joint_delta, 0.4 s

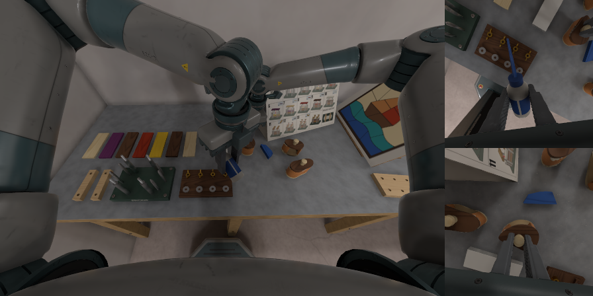R joints 103 28 -113 105 -83 71 152, 581 -119 88, 0 0 -100, -98 -20 0, 20. L joints 111 12 -91 130 -72 80 154, 355 -18 219, 0 0 -100, 62 -79 0, 37. Torso joints 741. Base. Head 0 52. Camera 132 -1 579, 62 0 -79, 0 -100 0

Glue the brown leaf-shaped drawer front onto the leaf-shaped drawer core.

R496497492499495490501480 L500500500499501501499490 B500500500
